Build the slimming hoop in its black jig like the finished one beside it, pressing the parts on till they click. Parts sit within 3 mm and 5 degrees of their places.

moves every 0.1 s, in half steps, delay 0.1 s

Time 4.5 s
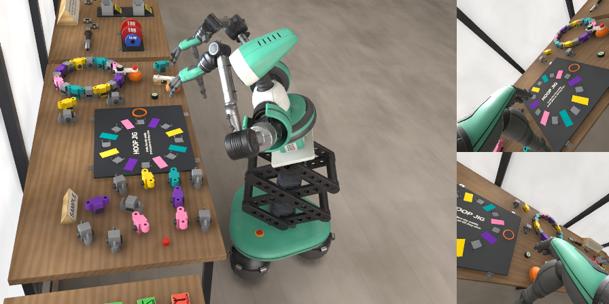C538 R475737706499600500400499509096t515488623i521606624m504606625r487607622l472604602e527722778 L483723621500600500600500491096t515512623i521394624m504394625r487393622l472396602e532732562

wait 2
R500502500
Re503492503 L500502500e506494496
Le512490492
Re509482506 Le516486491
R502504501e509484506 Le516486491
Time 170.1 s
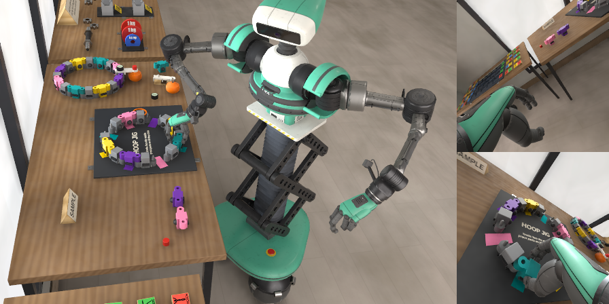C538 R471781625499600499402499518030t514523624i524568625m506568624r490543556l478542551e461717697 L613760502498600501595501532044t516483624i524424625m507423625r490460566l479461560e675694577

R495538481
R497540481
R498538484499498497500
hold
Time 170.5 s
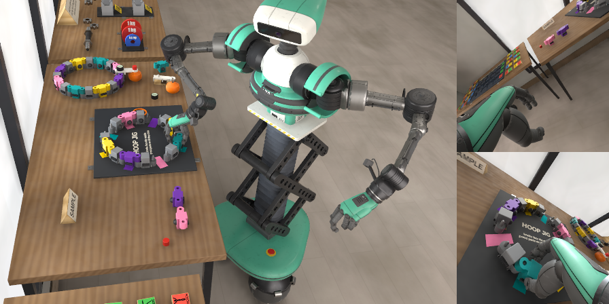C538 R471781625498600499402498519029t511522624i523566625m505567621r490543556l478542551e461717695 L613760502498600501595502532044t516483624i524424625m507423625r490460566l479461560e675694577

R494504493501500498500
hold
hold
hold
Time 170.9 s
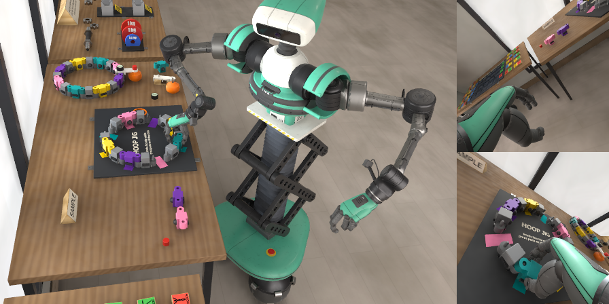C538 R471781625499600500402499519030t511521624i523565625m506566622r490543556l478542551e461717695 L613761502498600501595501532044t516483624i524424625m507423625r490460566l479461560e675694577

hold
R497506492 L497502497
R496504494
R498504495
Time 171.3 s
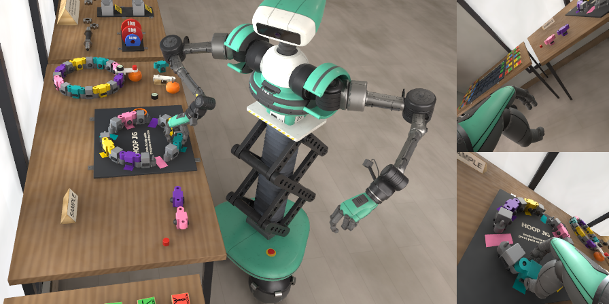C538 R471781625499600500402499519030t511521624i523566625m506566623r490543556l478542551e461716695 L613760502498600501595501532044t516483624i524424625m507423625r490460566l479461560e675694577

R497502497
R499502497
R499500497
R500500500
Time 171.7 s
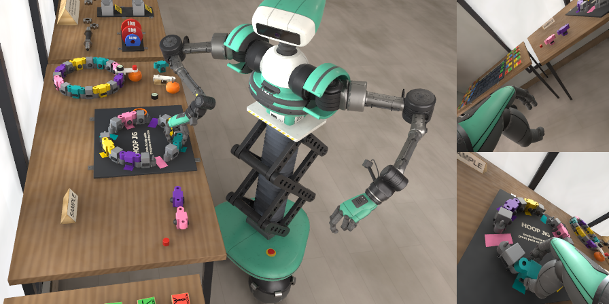C538 R471781625499600500402499519030t512521624i524566625m506566623r490543556l478542551e461716696 L613761502498600501595501532044t516483624i524424625m507423625r490460566l479461560e675694577

R498500499500500500500
hold
hold
hold
R500500500
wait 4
Rt502521495i499491497m499491497
Rt500502500i500499500m500499500
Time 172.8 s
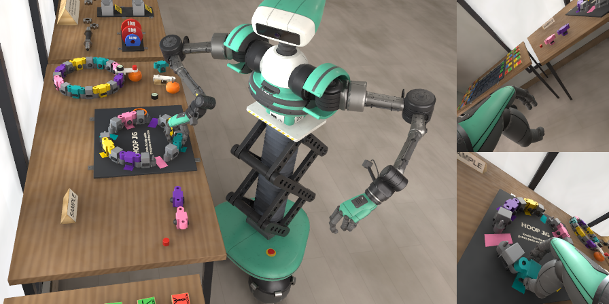C538 R471781625499600500402499519030t512521624i524566625m506567623r490543556l478542551e461716696 L612761501498600501595501532044t516483624i524424625m507423625r490460566l479461560e675694577

Rt500499500i500501500m500501500
Rt500499500i500502500m500502500
Rt500499500i500502500m500502500
Rt500498500i500502500m500502500
Rt501495500i500508500m500507501r500499502l500499501
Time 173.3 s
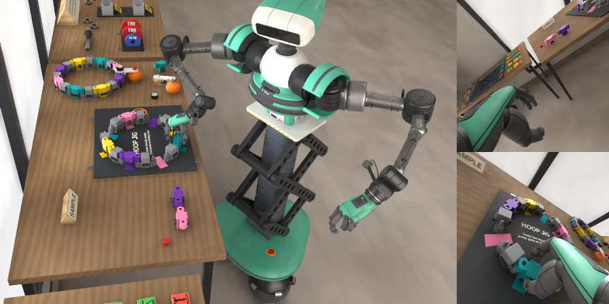C538 R471781625499600500402499519036t512518624i524569625m506569624r490543556l478542551e461716696 L612761501498600501595501532044t516483624i524424625m507423625r490460566l479461560e675694577

Rt502498500r500500504l501498505
Rt502500500r500499504l500499504
Rt502502500m500502501r500497504l501498504
R501488498r500497504l501498503
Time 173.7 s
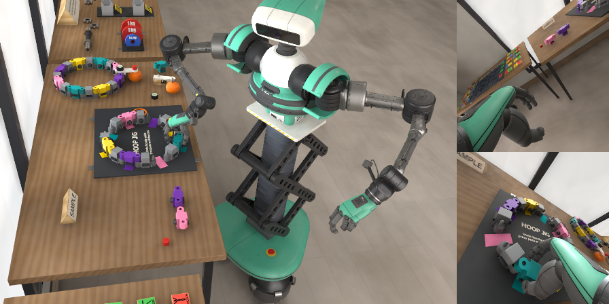C538 R471781625499600500402499519045t514516624i524576625m506576625r490541561l479540555e461716696 L612761501498600501595501532044t516483624i524424625m507423625r490460566l479461560e675694577

R500462494500498500500r500499505l501499503
R503444471500496500500t500496500i499504500m500504500l500500502
R507444432500492500500
R512458397500488500500i500503500l500500501e492472400
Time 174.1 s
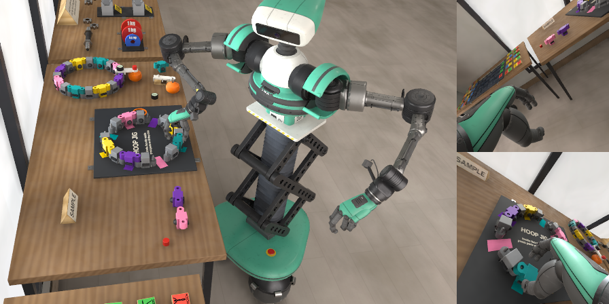C538 R472772618499600499401499516050t514514624i523579625m506579625r490540566l479539558e460714690 L612760502498600501595501532044t516483624i524424625m507423625r490460566l479461560e675694577

R514478381500484500500l500500501e500472386
R515492375500484500500e510486388
R517502375501484498500e521502392
R515500373500484500500e528500395
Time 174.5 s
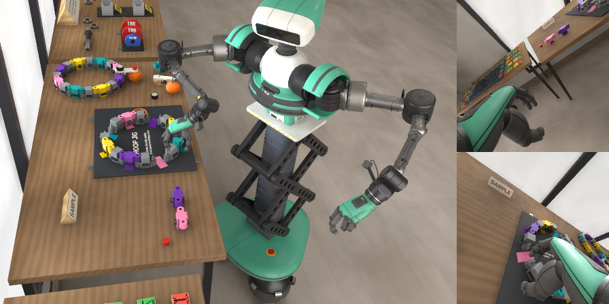C538 R475769596499600500400499506052t514513624i524580625m506580625r490540566l479539559e460711672 L612761501498600501595501532044t516483624i524424625m507423625r490460566l479461560e675694577

R515500373498484499500e537500401
R515502373498484499500e544502405
R515502375498484499500e550500410
R513512391497486501500e550506423
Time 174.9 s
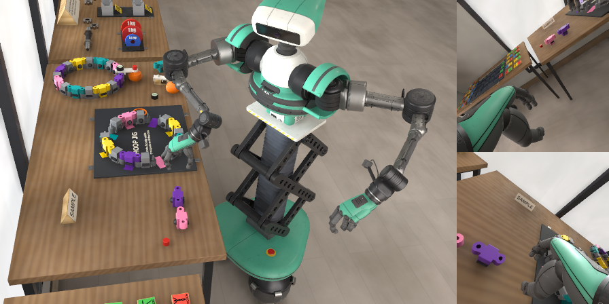C538 R478769569500600501400500495052t514513624i524580625m506580625r490540566l479539559e468710650 L612761501498600501595501532044t516483624i524424625m507423625r490460566l479461560e675694577

R507522421497490501500
R504526457
R500514483
hold
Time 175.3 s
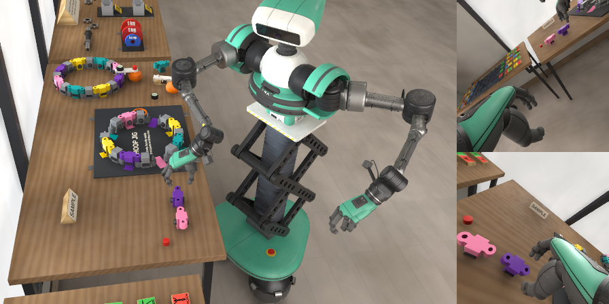C538 R480773554500600501401500489052t514513624i524580625m506580625r490540566l479539559e477712637 L612761501498600501595501532044t516483624i524424625m507423625r490460566l479461560e675694577

R499502502498498499500
R499502502
hold
hold
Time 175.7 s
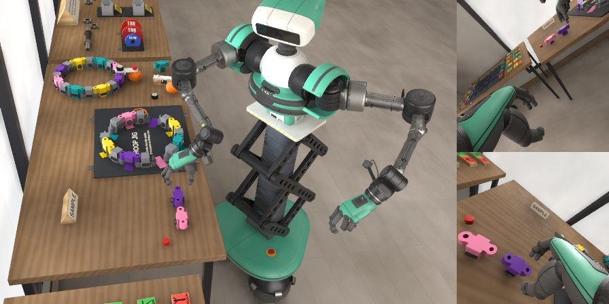C538 R480773554500600500401500488052t514513624i524580625m506580625r490540566l479539559e477713638 L612761501498600501595501532044t516483624i524424625m507423625r490460566l479461560e675694577

hold
R495516481
R493536463499502502500
R496546466
R498542482
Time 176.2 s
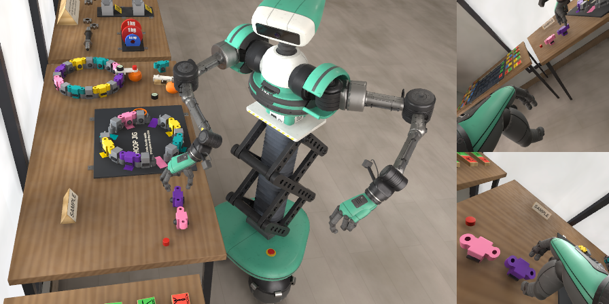C538 R479776551500600500401500489052t514513624i524580625m506580625r490540566l479539559e480715635 L612761502498600501595501532044t516483624i524424625m507423625r490460566l479461560e675694577

R498526493
hold
hold
Rt501503500i500497500m500497500
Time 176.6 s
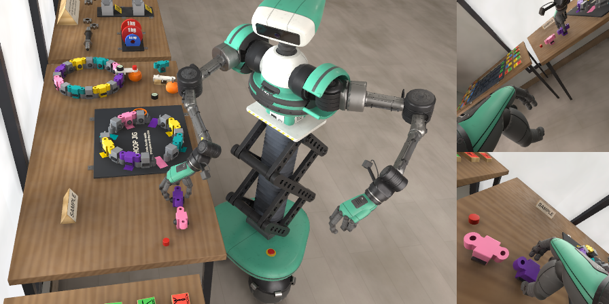C538 R479782548499600500401499489052t514513624i524580625m506580625r490540566l479539559e483718633 L612761501498600501595501532044t516483624i524424625m507423625r490460566l479461560e675694577

Rt501509500i500491500m500492500
Rt500512500i500488500m500488500
Rt500511500i500487500m500488500
Rt500511500i500488500m500488500
